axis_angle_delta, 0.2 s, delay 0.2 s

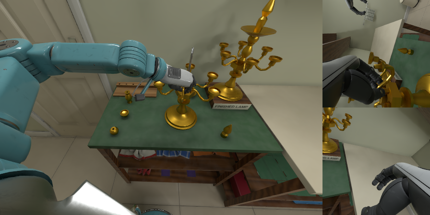R 455 -332 295, 5 12 -99, 91 -41 0, 52, tips 15 13 124, 24 80 125, 6 80 125. L 534 113 213, 59 -4 -81, -24 95 -22, 2, tips 15 -38 124, 24 -53 125, 6 -57 125. Base. Camera 171 34 489, 63 30 -72, 43 -90 0

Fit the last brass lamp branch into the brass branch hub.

right position: 0.0 0.0 0.0; gripper: 5.2; thumb: 0.0 0.0 0.0; index: 0.0 0.0 0.0; middle: 0.0 0.0 0.0
left position: -0.2 -0.4 -0.7; rotation: 0.96 -0.29 -0.07 5.8; gripper: 0.0; thumb: 0.1 -1.1 -0.4; index: -0.1 0.5 -0.2; middle: 0.0 0.5 -0.2
base: 0.0 0.0 0.0
